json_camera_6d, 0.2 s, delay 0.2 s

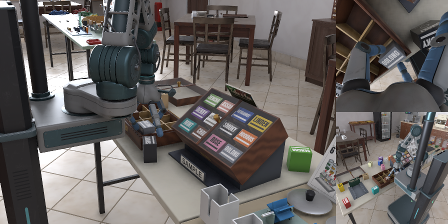R -80 44 1286, -3 93 37, -90 14 -40, 52, tips 0 -36 157, 126 0 136, 0 35 158, -126 0 136. Base. Camera 594, 1 -93 -37
{"arm": {"position": [-0.080, 0.044, 1.286], "rotation": [0.425, 0.349, -0.835, -0.905, 0.136, -0.404], "gripper": 0.052, "thumb": [0.000, -0.036, 0.157], "index": [0.126, 0.000, 0.136], "middle": [0.000, 0.035, 0.158], "ring": [-0.126, 0.000, 0.136]}, "base": [0.000, 0.000, 0.000]}

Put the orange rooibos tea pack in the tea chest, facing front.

{"arm": {"position": [-0.078, 0.023, 1.278], "rotation": [0.417, 0.350, -0.839, -0.908, 0.133, -0.397], "gripper": 0.077, "thumb": [0.000, -0.049, 0.157], "index": [0.124, 0.000, 0.138], "middle": [0.000, 0.049, 0.158], "ring": [-0.124, 0.000, 0.138]}, "base": [0.000, 0.000, 0.000]}
